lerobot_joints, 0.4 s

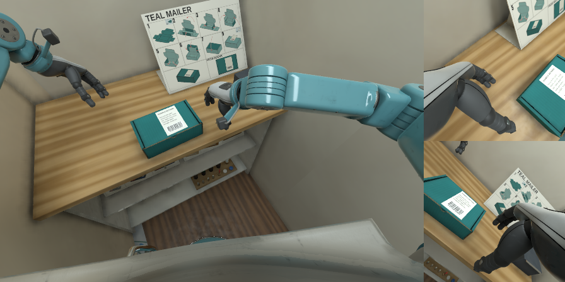R joints 71 39 -77 123 34 -74 61, 473 -75 1004, 13 5 -99, 92 37 14, 81, tips 15 -1 124, 21 95 125, 4 95 125. L joints 66 36 -37 65 66 -91 30, 578 279 1015, -38 -41 -83, -90 -5 44, 87, tips 15 4 124, 21 -98 126, 5 -98 125. Torso joints 353. Base. Head -8 57. Camera 123 -10 1396, 55 -8 -83, -14 -99 0
{"right_j1.pos": 70.8, "right_j2.pos": 38.6, "right_j3.pos": -76.8, "right_j4.pos": 122.6, "right_j5.pos": 33.9, "right_j6.pos": -74.4, "right_j7.pos": 61.3, "right_grip.pos": 85, "right_thumb_x.pos": 15.0, "right_thumb_y.pos": -1.2, "right_thumb_z.pos": 124.5, "right_index_x.pos": 21.1, "right_index_y.pos": 94.9, "right_index_z.pos": 125.2, "right_middle_x.pos": 3.9, "right_middle_y.pos": 95.0, "right_middle_z.pos": 125.1, "left_j1.pos": 65.8, "left_j2.pos": 35.6, "left_j3.pos": -36.6, "left_j4.pos": 65.4, "left_j5.pos": 66.3, "left_j6.pos": -90.7, "left_j7.pos": 29.8, "left_grip.pos": 91, "left_thumb_x.pos": 15.0, "left_thumb_y.pos": 4.1, "left_thumb_z.pos": 124.1, "left_index_x.pos": 21.0, "left_index_y.pos": -98.0, "left_index_z.pos": 125.7, "left_middle_x.pos": 4.5, "left_middle_y.pos": -98.0, "left_middle_z.pos": 125.2, "t1.pos": 352.6, "forward.pos": 0.0, "left.pos": 0.0, "turn_left.pos": 0.0, "pan.pos": -7.9, "tilt.pos": 56.6}

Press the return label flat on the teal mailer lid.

{"done": true}
